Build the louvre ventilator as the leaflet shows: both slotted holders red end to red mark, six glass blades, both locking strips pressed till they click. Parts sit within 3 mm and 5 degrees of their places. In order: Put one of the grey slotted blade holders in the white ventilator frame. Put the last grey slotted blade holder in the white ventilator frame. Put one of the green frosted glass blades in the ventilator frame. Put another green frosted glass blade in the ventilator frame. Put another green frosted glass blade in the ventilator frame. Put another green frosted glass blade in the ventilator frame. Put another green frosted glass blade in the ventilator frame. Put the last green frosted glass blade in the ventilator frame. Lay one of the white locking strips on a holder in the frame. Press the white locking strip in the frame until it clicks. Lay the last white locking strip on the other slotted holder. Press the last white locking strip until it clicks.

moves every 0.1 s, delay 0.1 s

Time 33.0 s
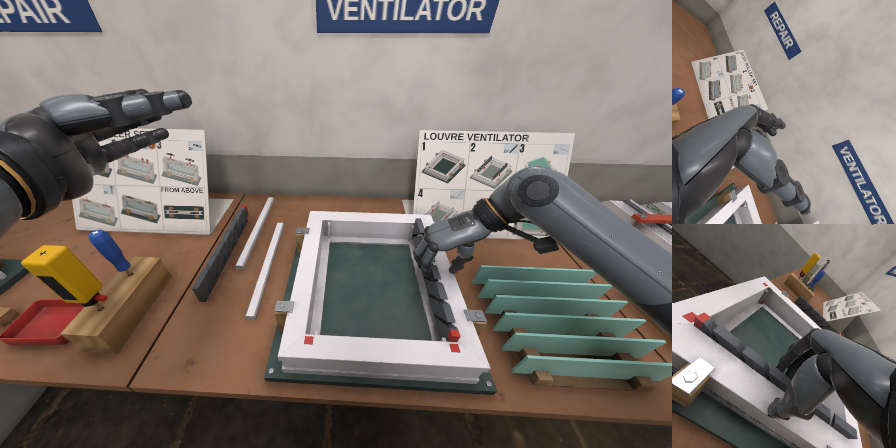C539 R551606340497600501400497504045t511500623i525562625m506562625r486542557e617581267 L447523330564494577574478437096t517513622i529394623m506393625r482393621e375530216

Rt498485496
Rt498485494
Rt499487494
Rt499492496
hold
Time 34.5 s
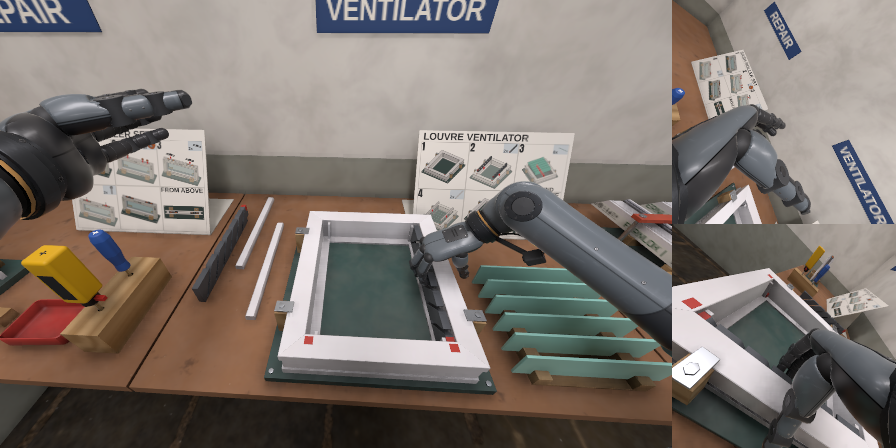C539 R549614340498600501400498505069t507475615i525561624m506561624r486542557e617583266 L447523330564494577574478437096t517513622i529394623m506393625r482393621e375530216

R493475500t500498499
R495470500t500497498
R496473500
R498484501t500497498
hold
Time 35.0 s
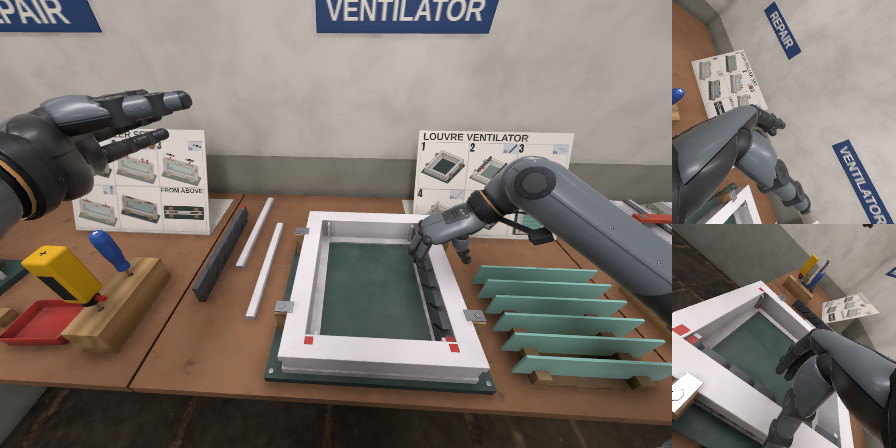C539 R547601340498600502400498504072t507472613i525561624m506560624r486542557e617578270 L447523330564494577574478437096t517513622i529394623m506393625r482393621e375530216

hold
R500500499
hold
R500499500t510518510i501512501m500512501r500498510
R499496501t510524511
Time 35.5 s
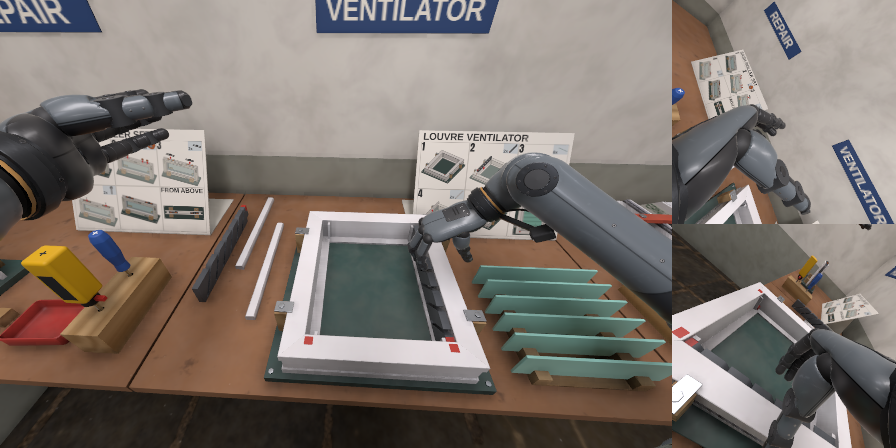C539 R547601340498600501400498505072t509474615i525563625m506563624r487541559e617578270 L447523330564494577574478437096t517513622i529394623m506393625r482393621e375530216

R498492502t508524509i501510500m500510500
R495486505
R490480509t501510501
R485474513t500511500
R482469517500499500500t500510499
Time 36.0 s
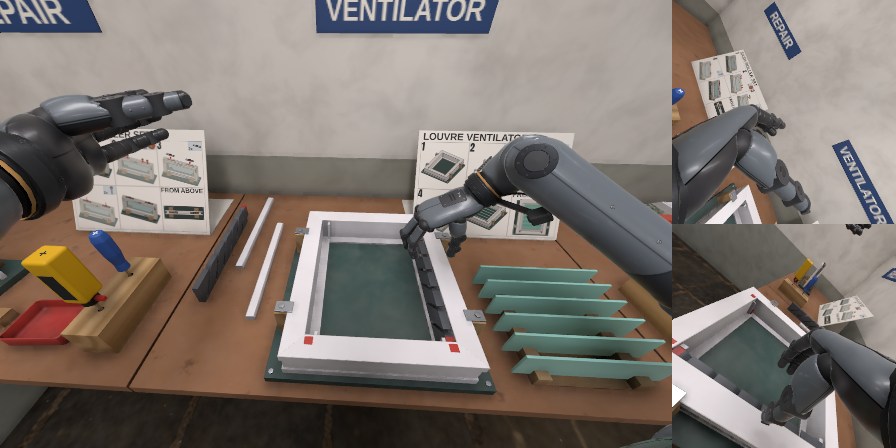C539 R543592344498600501400498505054t517502624i526573625m506573624r487540567e615574278 L447523330564494577574478437096t517513622i529394623m506393625r482393621e375530216

R479467519t500509499
R479468520t500510500
R481472518
R484477514t500508500i500496500m500496500r500500499
R489484510t500502500i500499500m500500501r500500501
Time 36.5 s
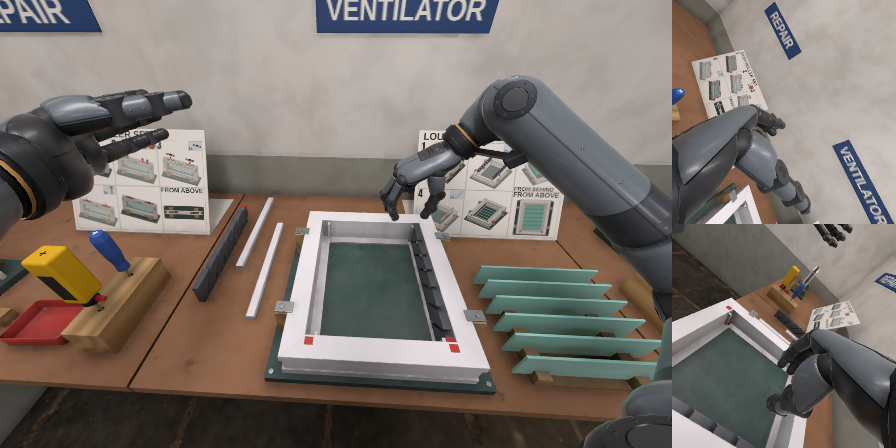C539 R533576354498600501400498504040t517516624i526572625m506572624r487540567e607568294 L447523330564494577574478437096t517513622i529394623m506393625r482393621e375530216

R494490506t500505500i500501500m500501500r500500501
R497495503500500500500t500510499i500497500m500498499r500500499
Rt500504500i500501500m500501500r500500499
hold
Rr500500501
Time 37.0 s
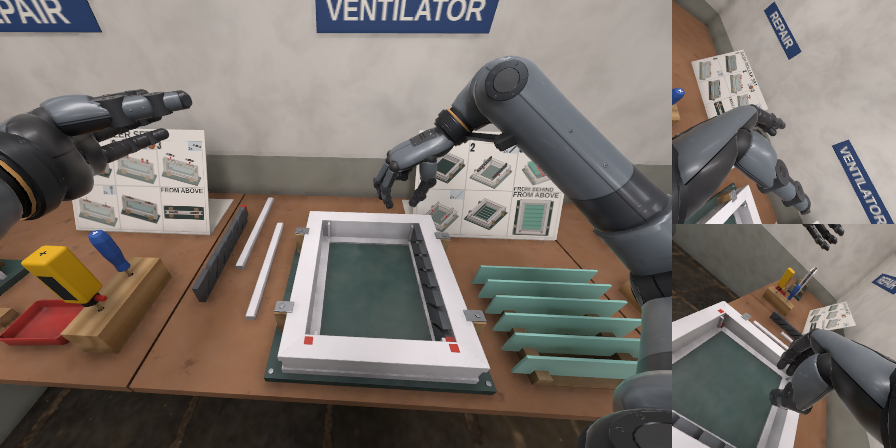C539 R531573356499600501400498504032t517523623i526571625m506572625r487540566e605567297 L447523330564494577574478437096t517513622i529394623m506393625r482393621e375530216

hold
B499500494
B496500484
B493500470
R502499498 L502499499 B491500459
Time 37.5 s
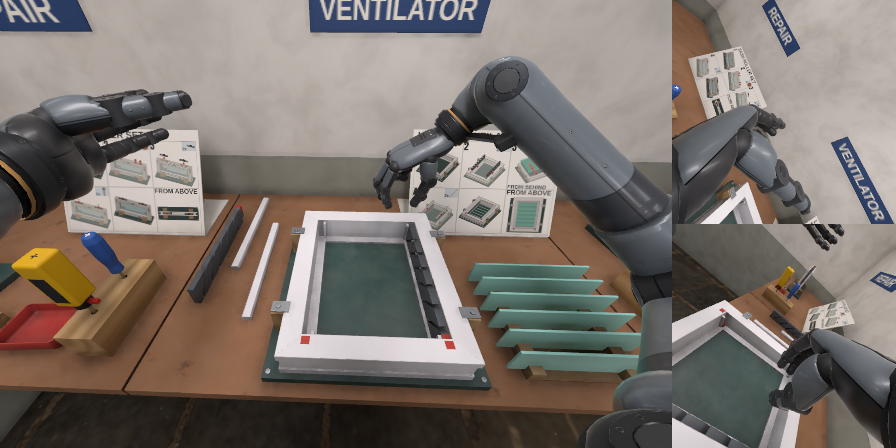C539 R531574356499600501400499504034t517522624i526572625m506573625r487540567e604567299 L447523330564494577574478437096t517513622i529394623m506393625r482393621e376530215

B489501449
R502500499 B487501441
L501500500 B485501434
B484501429
B483501426
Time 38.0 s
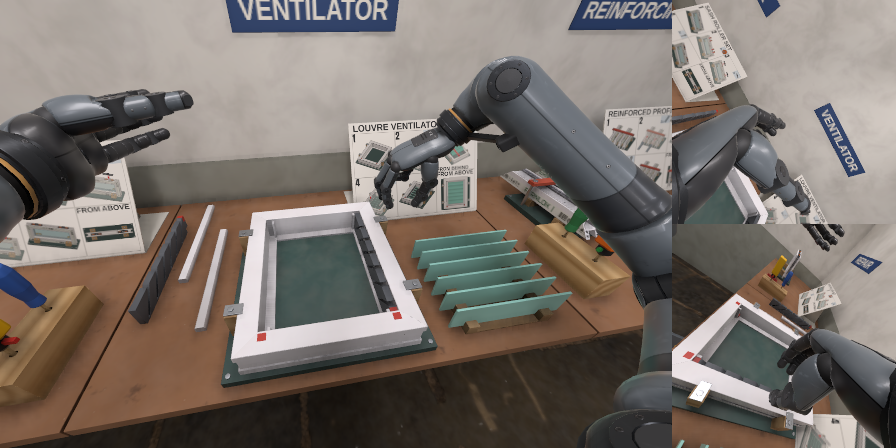C539 R531573356498600501400498504034t517522624i526572625m506573625r487540567e603567301 L447523330564494577574478437096t517513622i529394623m506393625r482393621e375530214

B483501423
R500500500 B483501423
B483501424
B483501428
B484501432
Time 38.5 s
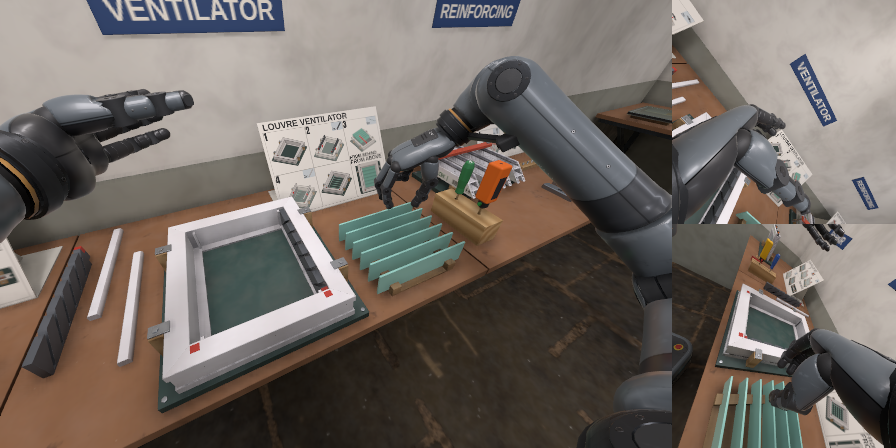C539 R531574356498600501400498504034t517522624i526572625m506573625r487540567e603567301 L447523330564494577574478437096t517513622i529394623m506393625r482393621e375530214

B486501440
B489501449
B491501459
R498500501 B493501469
L498500500 B495500481
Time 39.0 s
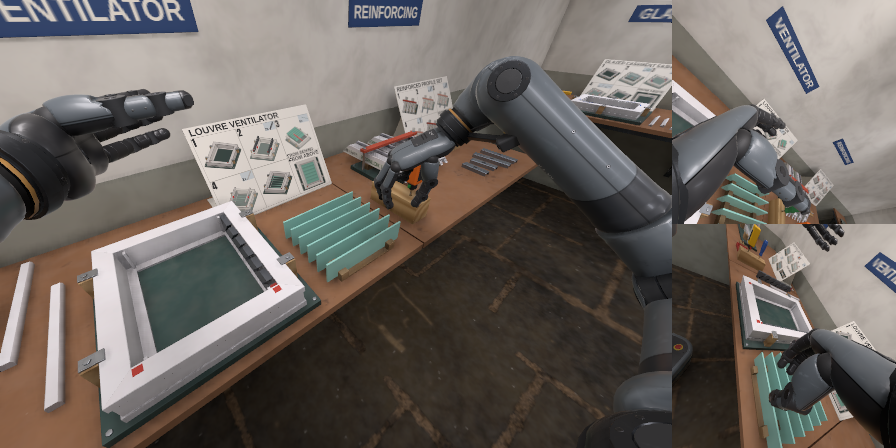C539 R531574356498600501400498504034t517521624i526572625m506573625r487540567e605567297 L447523330564494577574478437096t517513622i529394623m506393625r482393621e375530217

B498500492
R498500500
hold
hold
L500500499
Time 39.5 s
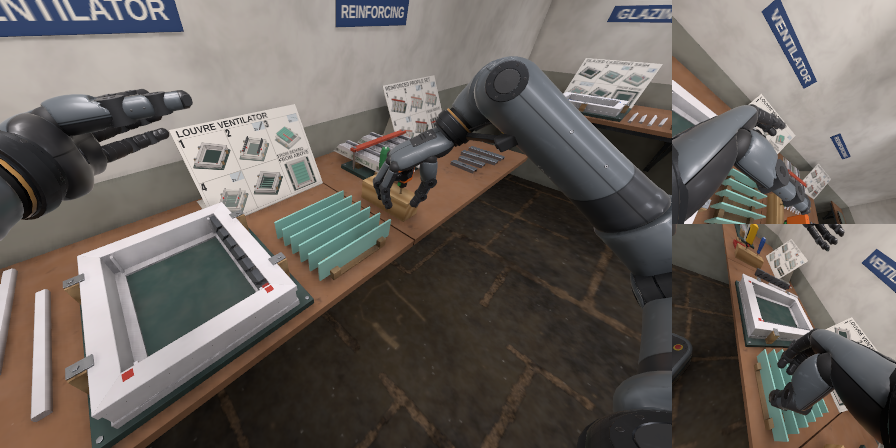C539 R531574356498600501400498504034t517521624i526572625m506573625r487540567e605567297 L447523330564494577574478437096t517513622i529394623m506393625r482393621e376530216

hold
hold
L500500500
hold
hold
hold
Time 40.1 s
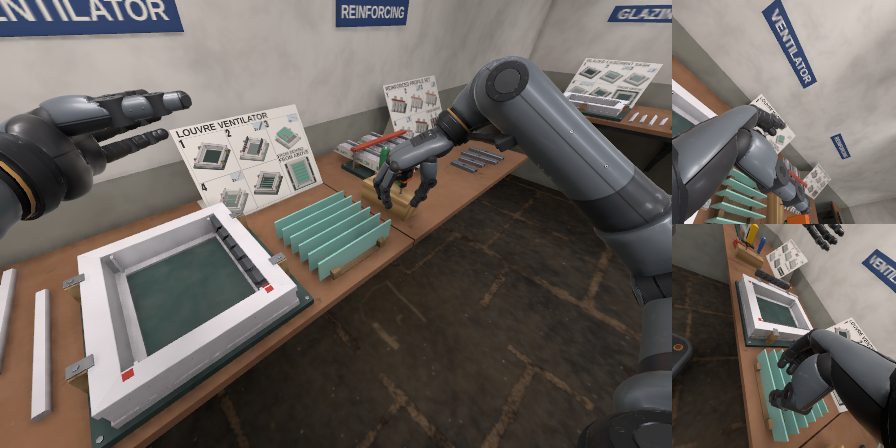C539 R531573356498600501400498504034t517521624i526572625m506573625r487540567e605567297 L447523330564494577574478437096t517513622i529394623m506393625r482393621e375530216

Lr500501500
Lr502518501
Lr504548490
Lr505562462
Lr503547450
Lr501519460
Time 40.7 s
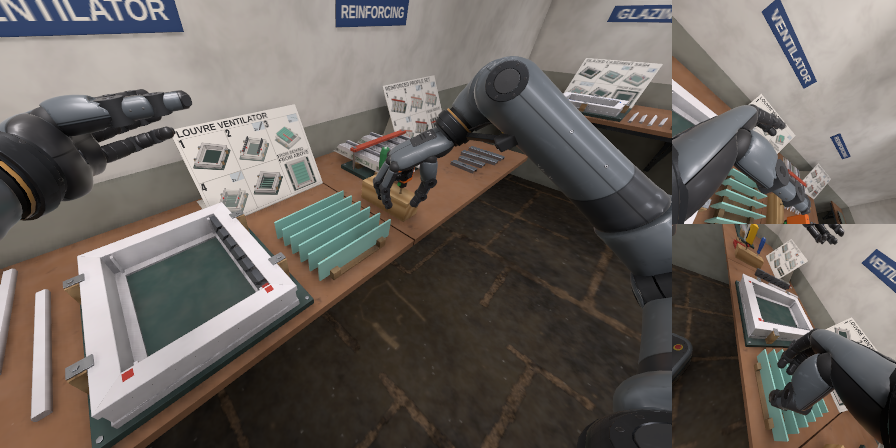C539 R531573356498600501400498504034t517521624i526572625m506573625r487540567e605567297 L447523330564494577574478437096t517513622i529394623m506393625r487452599e375530216

Lr500503482
Lr500501494
Lr500499496
L500500500500500499500
L500502500498501497500r500499498
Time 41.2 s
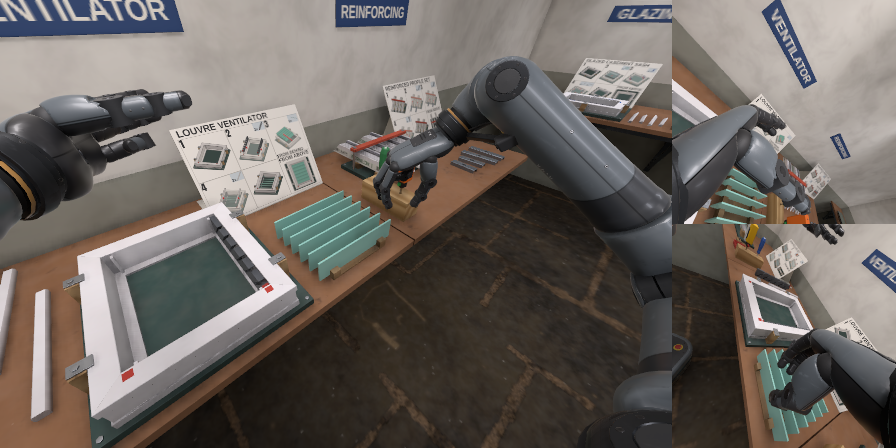C539 R531573356498600501400498504034t517521624i526572625m506573625r487540567e605567297 L447523330564494577574478437096t517513622i529394623m506393625r487460568e375530216

L501503501497502493500
L501504501495503489500
L502505501493504485500
L502504502492505480500
L502503502491505475500
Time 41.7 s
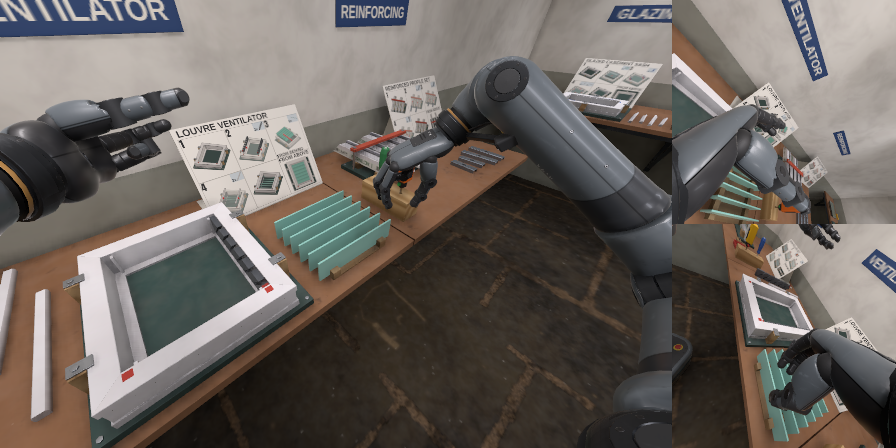C539 R531573356498600501400498504034t517521624i526572625m506573625r487540567e605567297 L448525330566489575566461436096t517513622i529394623m506393625r487460567e375531216

L501502502490505471500
L500498503490505467500
L498494504490505463500e497508501
L494489506490505459500e496510501
L489483508490504454500e496509501
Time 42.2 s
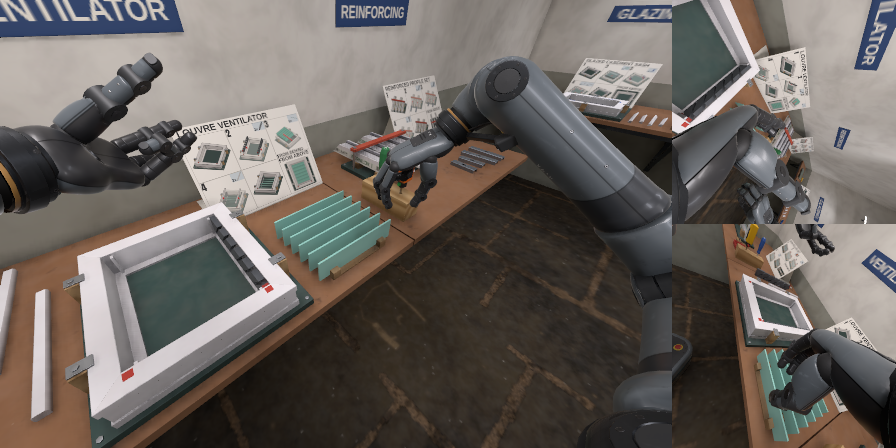C539 R531573356498600501400498504034t517521624i526572625m506573625r487540567e605567297 L448523332557462573518419444096t517513622i529394623m506393625r487460567e374534216

L480481512490502451500e497508501
L472477514491501447500e497509501
L461478517492499444500e497510501
L450479521493496443500e495511502
L438484523493494441500e496511504
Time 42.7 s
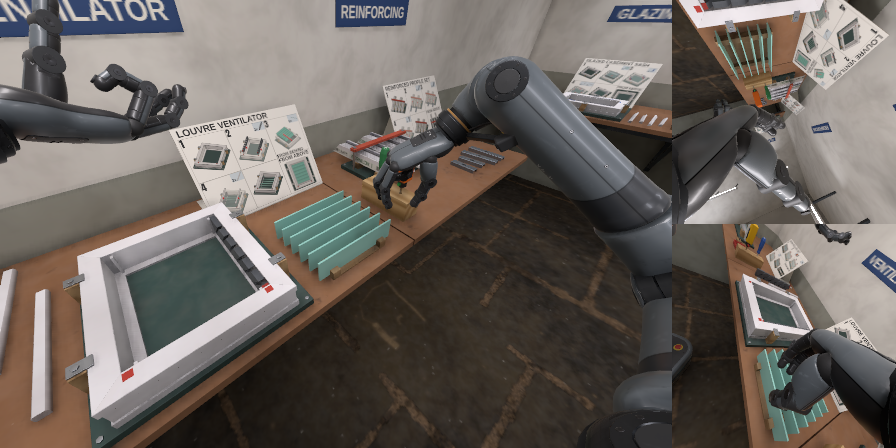C539 R531573356498600501400498504034t517521624i526572625m506573625r487540567e605567297 L431511340506443582436435459096t517513622i529394623m506393625r487460567e372539217

L428490524495492439500e496512504
L417500524496489439500
L408511521498485439500e497510505
L402520516501481438500e497510506
L399529510503477438500e497510508
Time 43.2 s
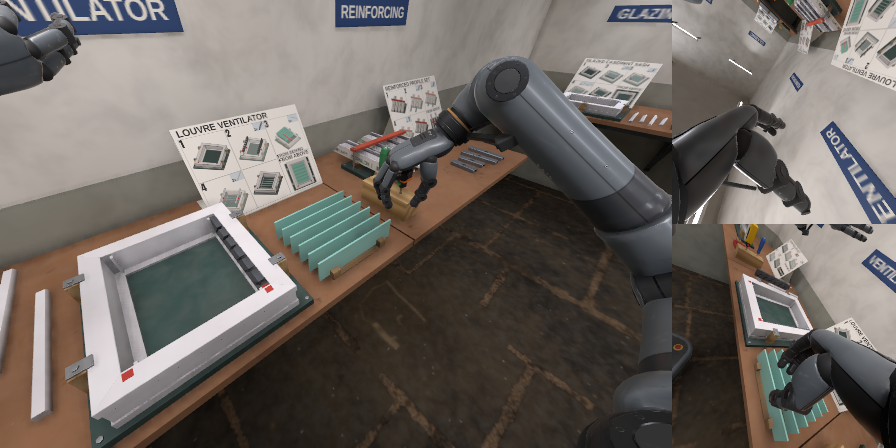C539 R531573356498600501400498504034t517521624i526572625m506573625r487540567e605567297 L385512353441485579420526446096t517513622i529394623m506393625r487460567e370545220

L398539501506473439500e497510508
L403547492508469442500e497510510
L414553484508467446500e498507512
L429555477508466452500e499505513
L444555473507465458500e499505514
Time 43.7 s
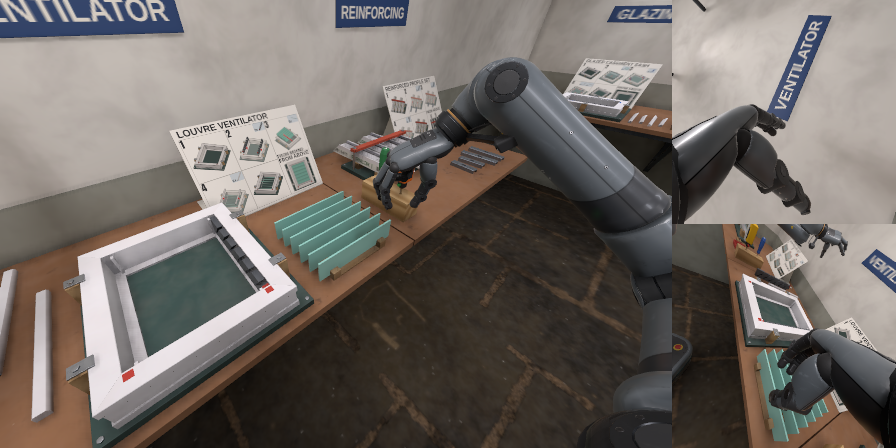C539 R531574356498600501400498504034t517521624i526572625m506573625r487540567e605567297 L338536352429552548509573433096t517513622i529394623m506393625r487460567e369549224

L459552472505466463500e499505514
L471549471503468467500e499505514
L481546472501470472500e499505512
L490540473500472476500e500502512
L497534475498475480500e500503511
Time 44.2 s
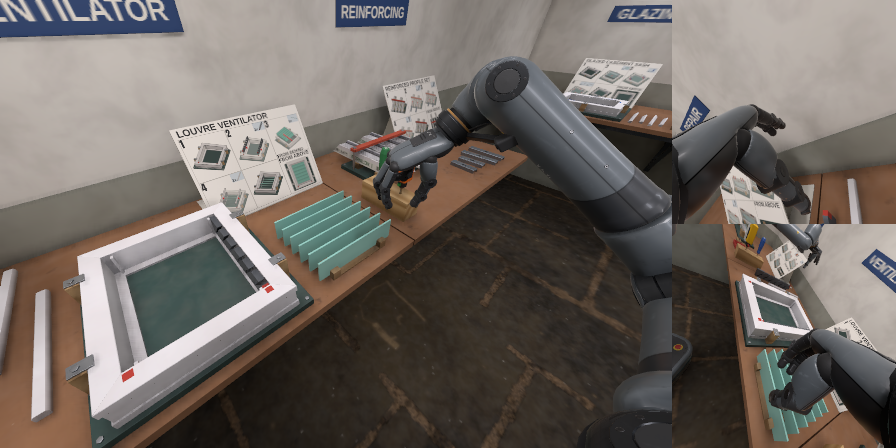C539 R531574356498600501400498504034t517521624i526572625m506573625r487540567e605567297 L318567337461590518585543468096t517513622i529394623m506393625r487460567e369552231

L501528479497479484500e501501510
L503523482497482486500e501499508
L504516484497485489500e500503509
L505512488497489492500e500501506
L504510491497492495500e500501506
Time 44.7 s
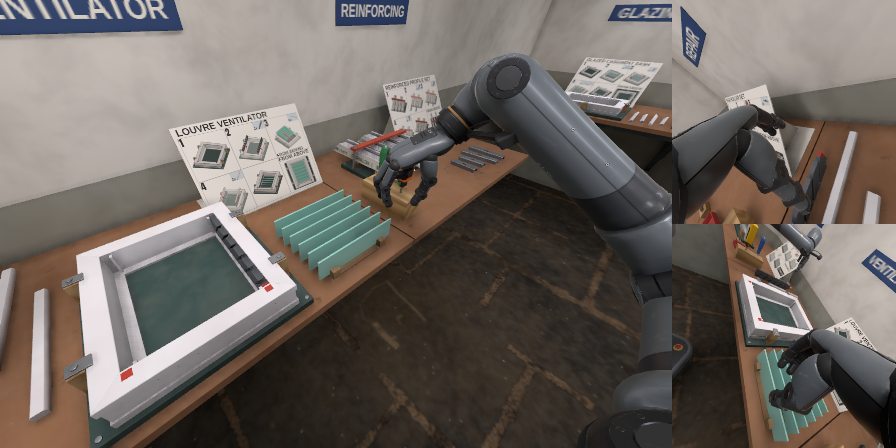C539 R531573356498600501400498504034t517521624i526572625m506573625r487540567e605567297 L319581326486599503599514503096t517513622i529394623m506393625r487460567e369551235

L502504495498495497500e500501504
hold
hold
L500500500
hold
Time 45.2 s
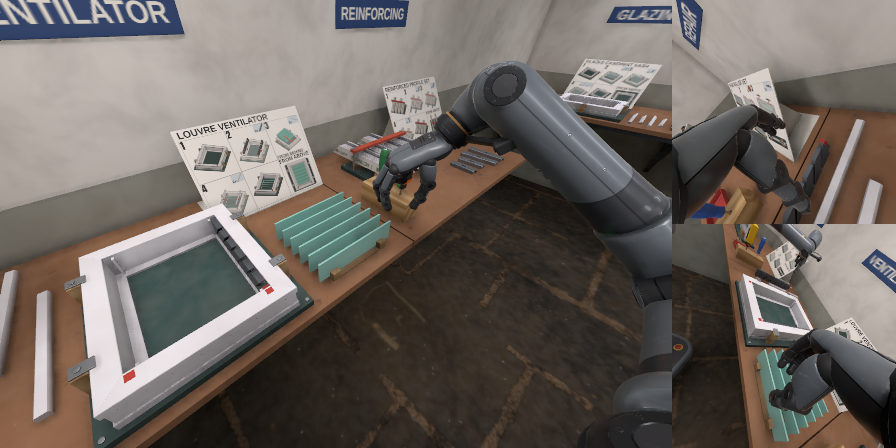C539 R531575356498600501400498504034t517521624i526572625m506573625r487540567e605567297 L320585323491600499599509511096t517513622i529394623m506393625r487460567e369553237

Lt500498501i500502501m500502500
L500501499500499500500t500493502i499507501m500508500
L500503496500497500500t500489502i499511501m500512500
L500507493501495499500t500490501i499512500m500512500
L499510491501493499500t500488500i499511500m500512500
L499513488500490499500t500490500i499512500m500512500
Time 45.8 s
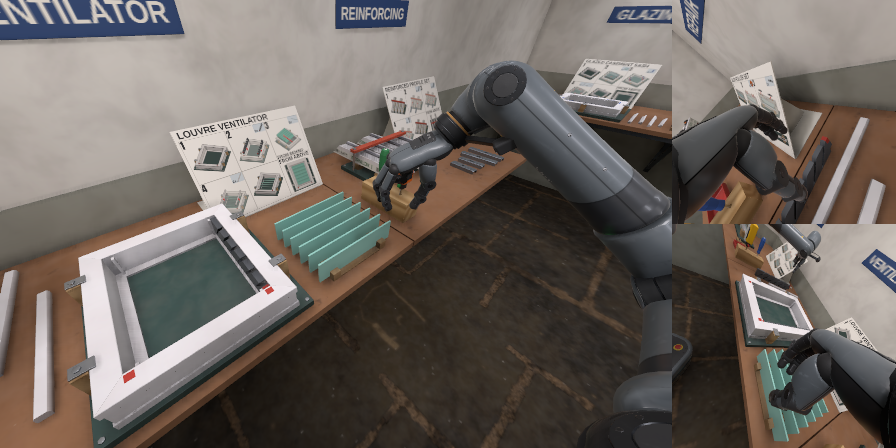C539 R531575356498600501400498504034t517521624i526572625m506573625r487540567e605567297 L320587321492600499598508517078t517501624i528407625m506406625r487460567e369553236

L500515486500488498500t500490500i499512500m500512500
L500515486501488498500t500488500i499512500m500512500
L500515486501488499500t500490500i500505500m500505500
L500514486501488499500t500492500i500504500m500505500
L500515485500488498500t500496499i500504499m500504499r500500499
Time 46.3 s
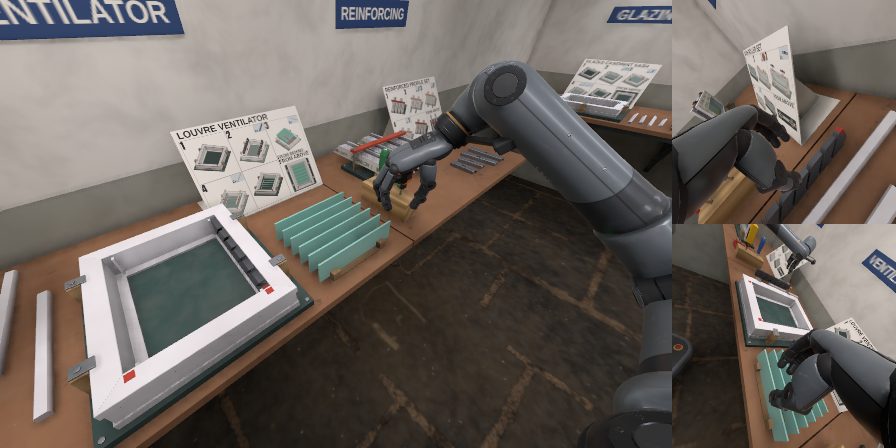C539 R531575356498600501400498504034t517521624i526572625m506573625r487540567e605567297 L320596313496600499591504540046t517484624i526422625m506422625r487460567e368555234

L499515485500488498500t500501500i500502500m500502500r500500499
L499515484501487498500t500498500i500502500m500502500
L500514485501487498500t500499500i500499500m500500501r500500501
L500514486501489499500t500499500i500499500r500500501
L500514490500492499500m500499500
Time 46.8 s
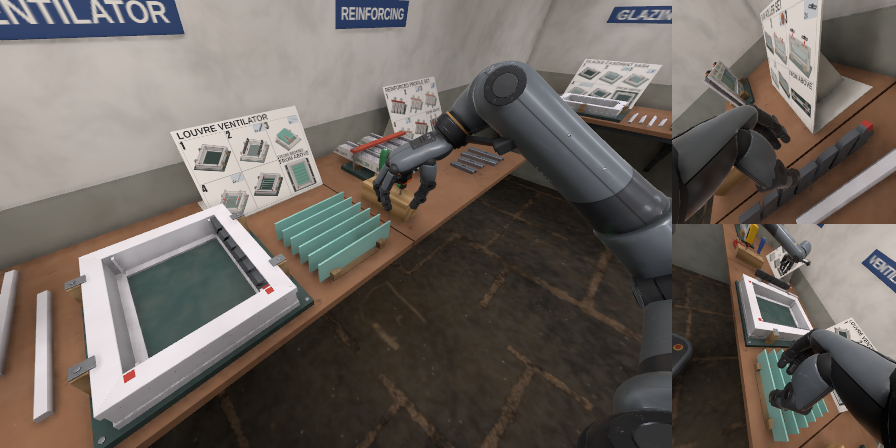C539 R531575356498600501400498504034t517521624i526572625m506573625r487540567e605567297 L320604305499600500581501559041t517482624i526425624m506424625r487460567e368556233

L500513494500494499500
L500512497
L500508499
L500503500
hold
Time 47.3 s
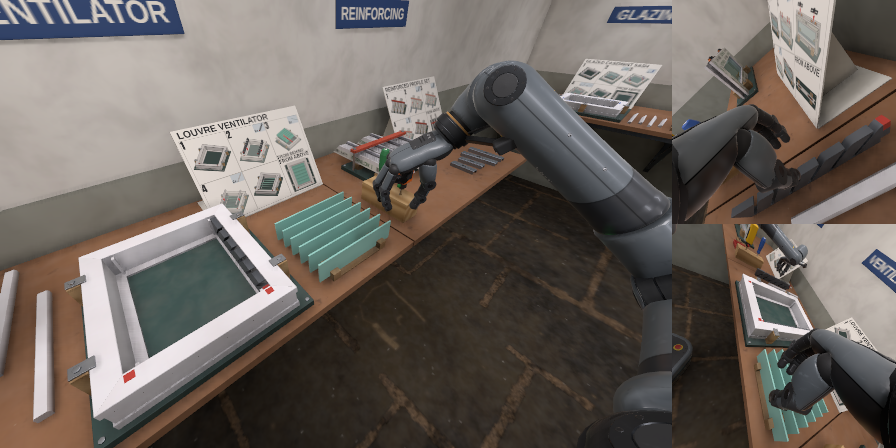C539 R531575356498600501400498504034t517521624i526572625m506573625r487540567e605567297 L320610303500600500576500565042t517482624i526424624m506424625r487460567e368558232

L500500500
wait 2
L502504502t500498500i500502500m500502500
L503508505500501500500t500492500i499507500m500508500
L504512507500502500500t500488500i499511500m500512500
L504514507500502500500t500498500i500503500m500503500
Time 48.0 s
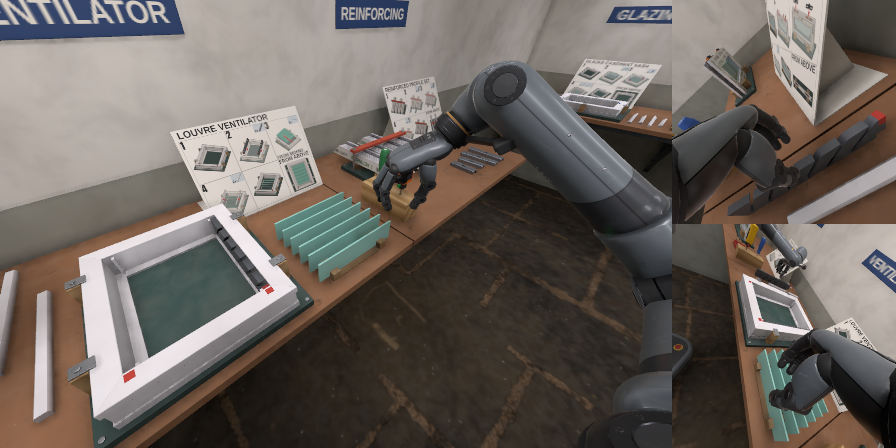C539 R531575356498600501400498504034t517521624i526572625m506573625r487540567e605567297 L321612304500600500577500564033t517478624i526428625m506428625r487460567e368559233

L502515505t500492498i500504499m500504498r500500499
L500515502t500499500i500502500m500503500r500500499
L500514500t500497500i500504500r500500499
L500512500t500499501m500503501r500500501
L500507500t500495499i500502500m500503499r500500501
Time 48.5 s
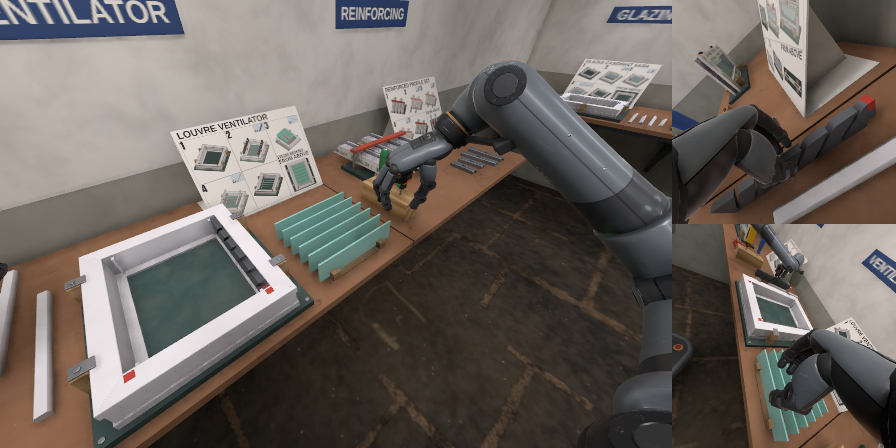C539 R531575356498600501400498504034t517521624i526572625m506573625r487540567e605567297 L322620306500600500578500563020t517472623i525435624m506435625r487460566e369563234

Lt501484495i499507498m500508497r500500498
Lt500498500i500501500m500501500r500500499
Lt500494498i500503499m500504499r500500498
Lt501492498i500503499m500505498r500500497
Lt502482493i499508497m500509496
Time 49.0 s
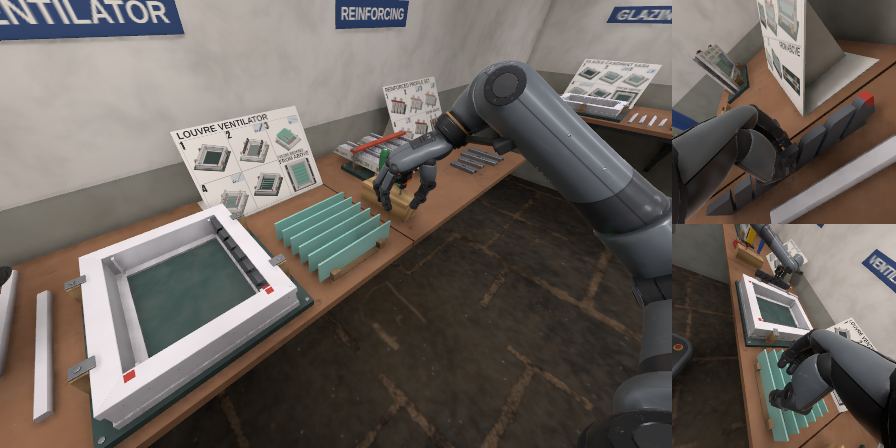C539 R531575356498600501400498504034t517521624i526572625m506573625r487540567e605567297 L321621306500600500578500563010t517465622i525438624m506439624r487460564e369564234

L500499500t503476490i499512496m500512494r500500497
L500495500r500500497
L501489500501501500500t503476490i499513496m500514494e499490497
L505481501500503500500r500500497
L509475502500506500500
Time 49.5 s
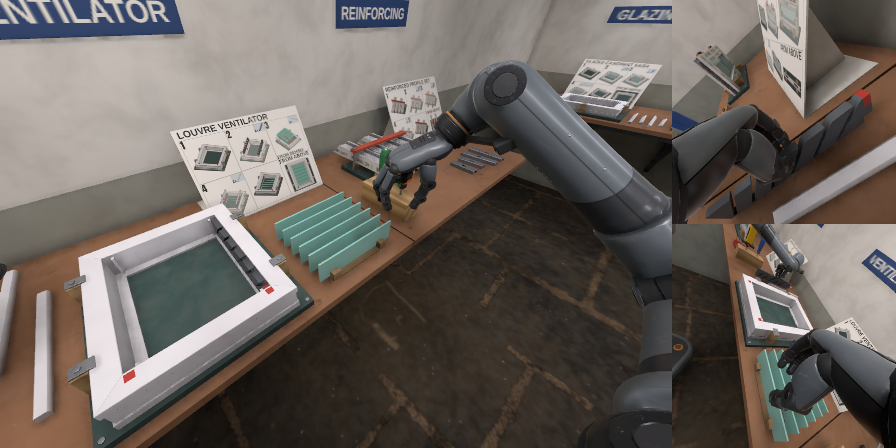C539 R531575356499600501400498504034t517521624i526572625m506573625r487540567e605567297 L322617306500600500579500561008t517464622i525439624m506440624r487460560e369561233

L515473504500511500500i499513495r500499498
L520473505500514500500
L523474506500516500500
L525475507499518500500r500499499
L526476507499518500500
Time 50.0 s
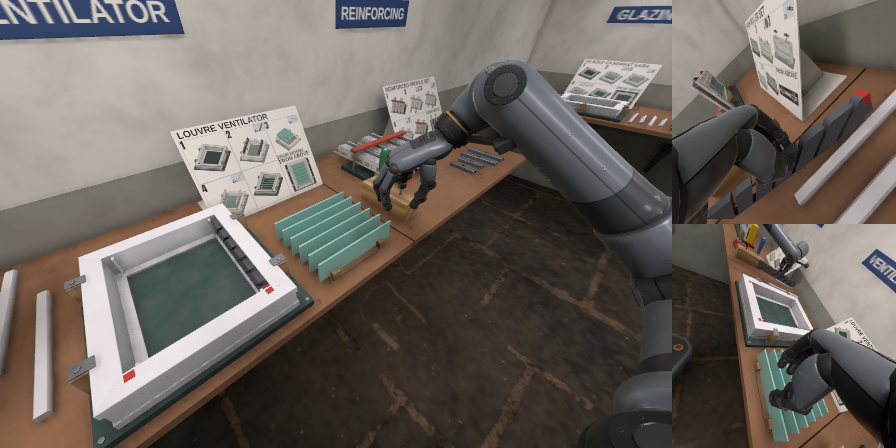C539 R531575356498600501400498504034t517521624i526572625m506573625r487540567e605567297 L333603309499600500593501538008t517464622i525439624m506440624r487458558e369550227

L525477507500518499500
L523480506500519499500
L521484505500519500500
L518489505500518500500
L515494505499518499500
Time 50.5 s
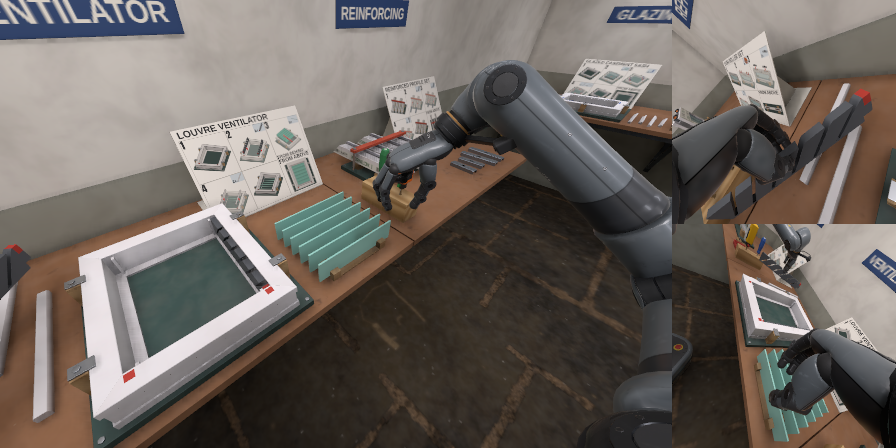C539 R531575356498600501400498504034t517521624i526572625m506573625r487540567e605567297 L345593312499600500600501503008t517464622i525439624m506440624r487458557e372537220

L513497504500519499500
L512498504500519500500
L513498503500518500500
L513499503500518500500
L512499503500518500500
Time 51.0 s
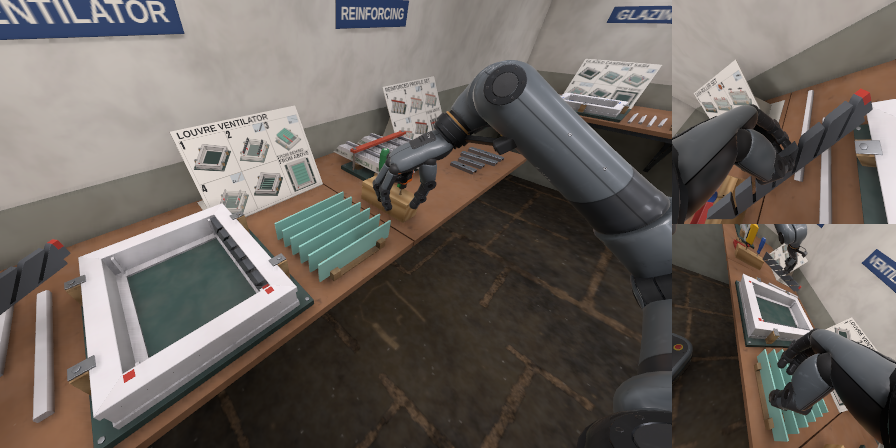C539 R531575356498600501400498504034t517521624i526572625m506573625r487540567e605567297 L352593314500600500595500468008t517464622i525439624m506440624r487458557e378524215

L512499503500519500500
L512499503500519500500
L512498504500518500500
L513498504500518500500
L513499503500518500500
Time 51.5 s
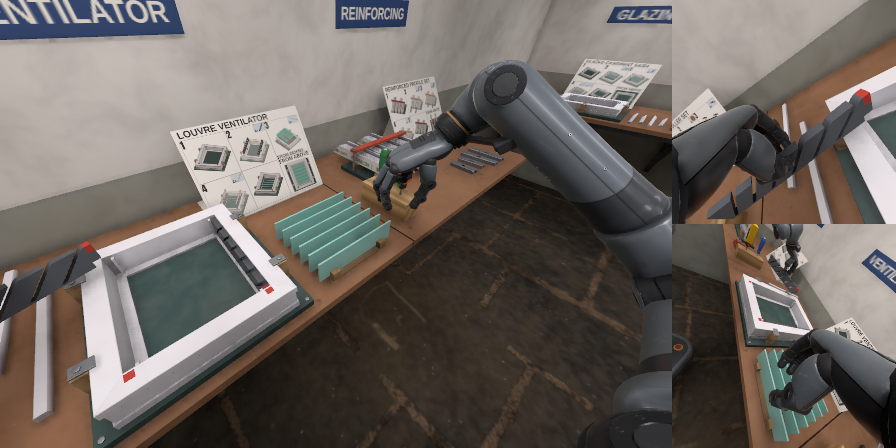C539 R531575356498600501400498504034t517521624i526572625m506573625r487540567e605567297 L359592316500600500578501437008t517464622i525439624m506440624r487458557e384517211

L513499503500519500500
L512499503499519500500
L512499503499518500500
L513500503500518500500
L513500504500518500500
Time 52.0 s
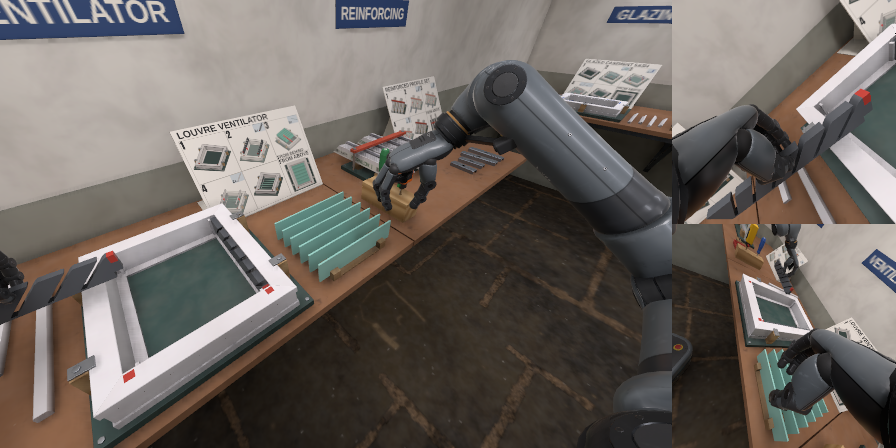C539 R531575356498600501400498504034t517521624i526572625m506573625r487540567e605567297 L367592317499600500551500414008t517464622i525439624m506440624r487458557e386515209

L513499504500518500500
L512499503500519499500
L512500503499519499500
L513499503499518500500
L513499503500518500500
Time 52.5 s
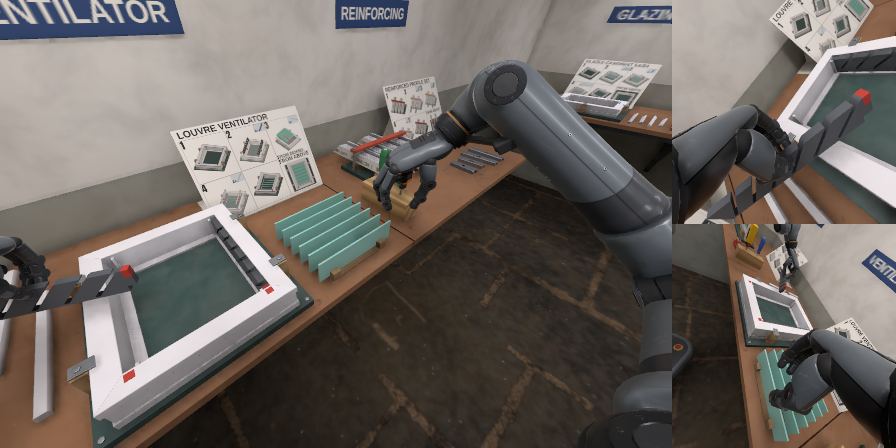C539 R531575356498600501400498504034t517521624i526572625m506573625r487540567e605567297 L374592319500600500518500402008t517464622i525439624m506440624r487458557e385517208

L513499503500519500500
L513499504500519500500
L513500504499519500500
L513500503499519500500
L513499503500518500500
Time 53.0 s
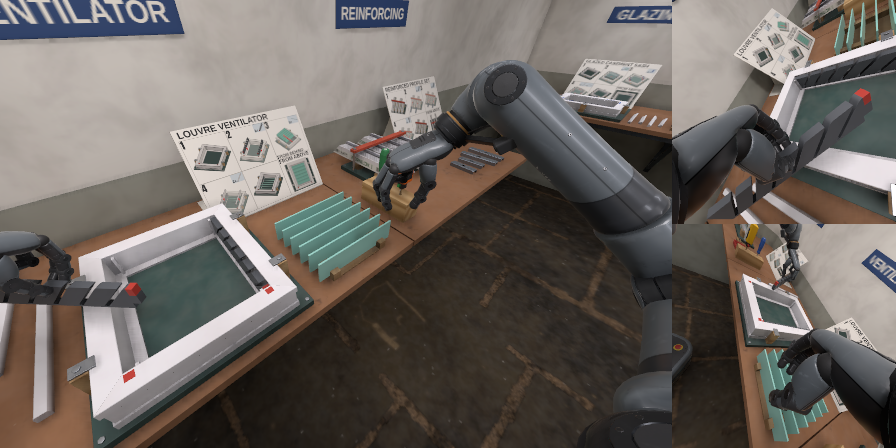C539 R531575356498600501400498504034t517521624i526572625m506573625r487540567e605567297 L381592321500600500482500402008t517464622i525439624m506440624r487458557e380523210

L512499503500518500500
L513500503499519500500
L513500504499519500500
L513499504500518500500
L512499503500518500500
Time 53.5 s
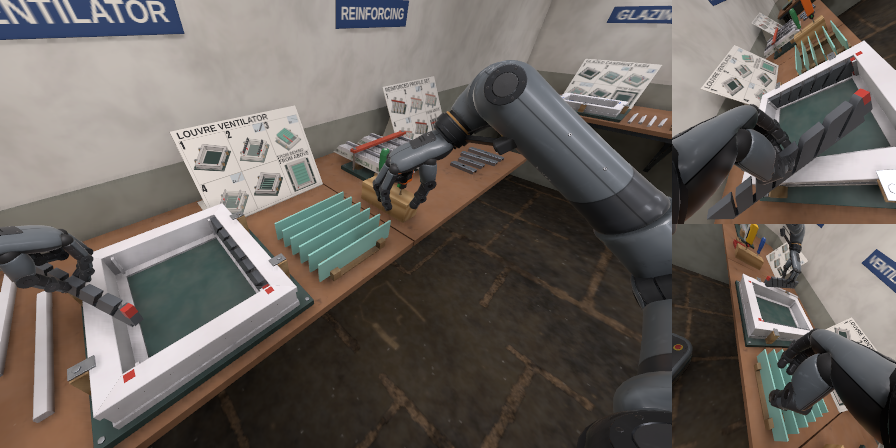C539 R531575356498600501400498504034t517521624i526572625m506573625r487540567e605567297 L388592323500600500449500414008t517464622i525439624m506440624r487458557e376529215

L512500503500518500500m500514493r500499499
L513500503500518500500
L511502503499515500500
L507503502499511500500
L505504501500506500500
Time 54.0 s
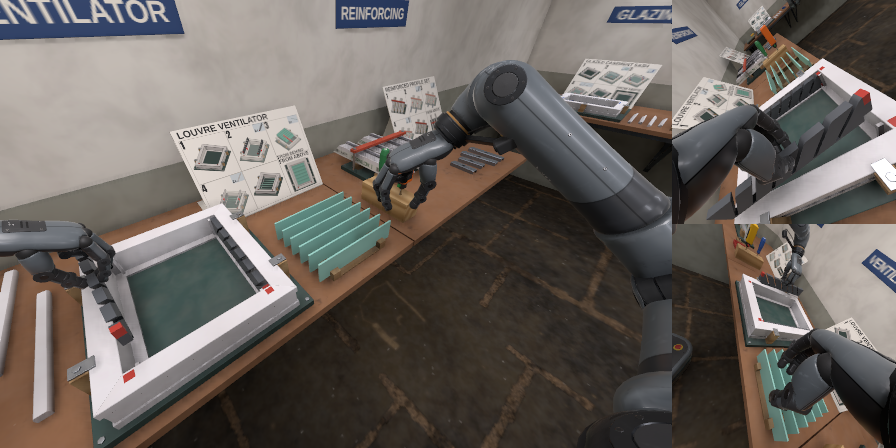C539 R531575356498600501400498504034t517521624i526572625m506573625r487540567e605567297 L394593324500600500426500433008t517464622i525439624m506440624r486457556e372535221

L503503501500503500500
hold
hold
hold
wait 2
L501504497501502499500
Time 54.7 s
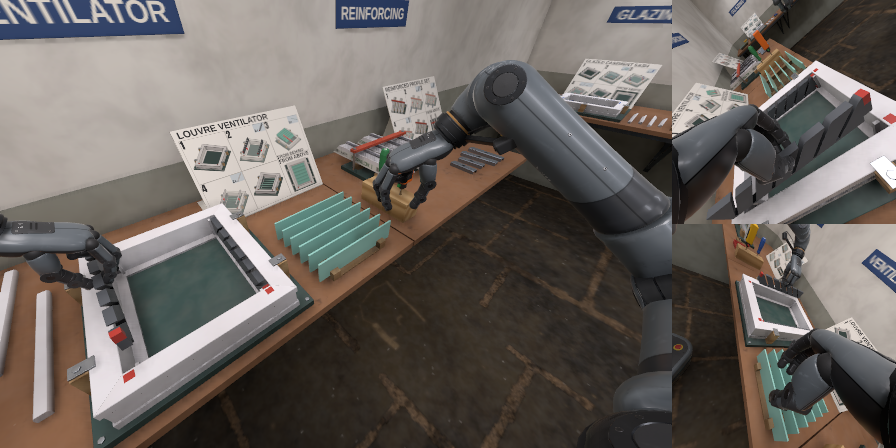C539 R531575356498600501400498504034t517521624i526572625m506573625r487540567e605567297 L394594324500600500424500435008t517464622i525439624m506440624r486457556e372536222

L502509494502504498500
L502511493503505498500
L502511494502505498500
L501509497
L499507498
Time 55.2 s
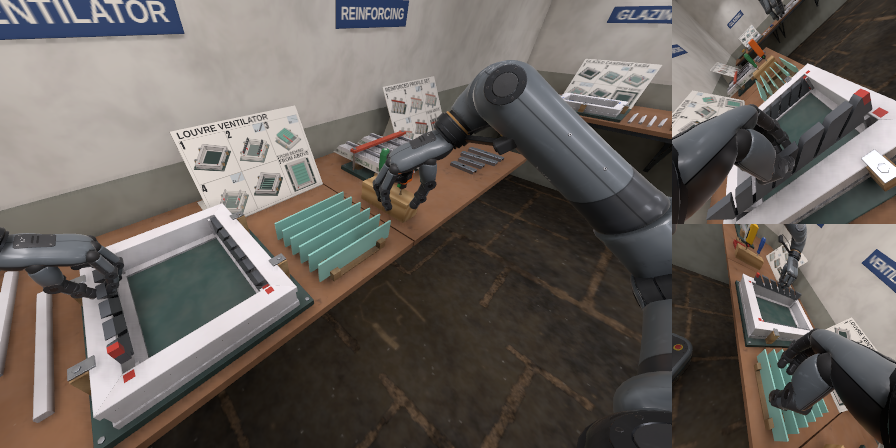C539 R531574356498600501400498504034t517521624i526572625m506573625r487540567e605567297 L395599322504600503420505441008t517464622i525439624m506440624r486457556e372535221

L498504498
L497502497
L497502497
L499503498
L499504501
